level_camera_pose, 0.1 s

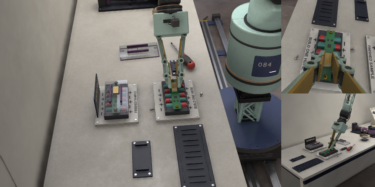R 66 864 995, 2 82 -58, -100 0 -4, 19. Camera 933, -4 68 73, 100 6 0
R516716499502582442400500496019

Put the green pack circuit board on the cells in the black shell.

R516716499502582442400500496032
